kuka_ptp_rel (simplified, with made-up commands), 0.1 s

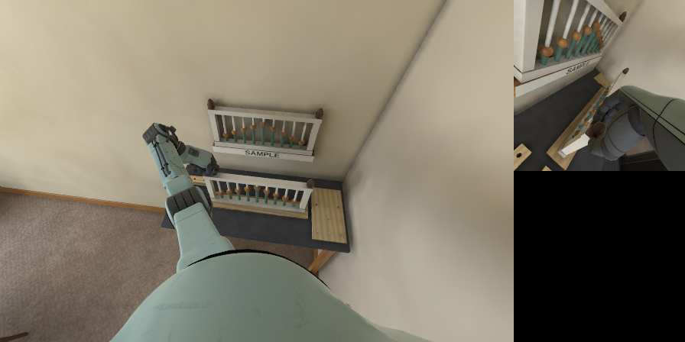R joints -22 48 46 -34 -111 114, 702 122 1057, 0 0 -100, -17 -99 0, 34, tips 19 29 149, 31 82 150, 8 82 150, -14 48 80. Torso joints 830. Base. Head -9 53. Camera 103 -11 1803, 60 -10 -79, -16 -99 0

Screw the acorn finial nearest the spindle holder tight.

PTP_REL {A1 -0.33, A2 -2.62, A3 5.00, A4 -1.49, A5 0.99, A6 -5.80}
GRIP(33.3)
